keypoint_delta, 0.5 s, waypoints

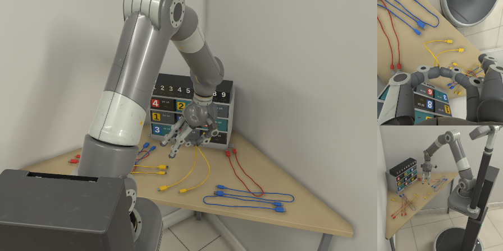R 20 774 962, -12 99 -1, -93 -12 -36, 0, tips 0 -11 159, 30 95 176, 0 8 161, -30 106 172. Base. Camera 955, 0 59 81, 100 1 0

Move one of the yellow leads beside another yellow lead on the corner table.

R612620551502501502502501502t500507496i500501499m500489493r500502499 B500500500
